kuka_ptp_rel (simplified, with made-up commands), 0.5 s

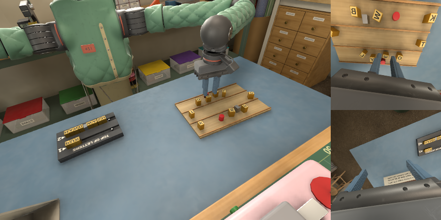R joints 114 67 -84 111 -71 112 -132, 632 -408 274, 0 0 -100, 0 100 0, 110. L joints 97 64 -88 115 96 -96 -135, 682 346 59, 0 0 -100, -12 -99 0, 26. Torso joints 453. Camera 1119 38 442, -72 22 -66, 36 93 -8

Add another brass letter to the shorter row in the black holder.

R: PTP_REL {A1 -0.02, A2 0.04, A3 0.00, A4 0.06, A5 -0.01, A6 -0.02, A7 0.01}
L: PTP_REL {A1 -0.15, A2 0.15, A3 -0.04, A4 -0.11, A5 0.05, A6 -0.17, A7 -0.53}
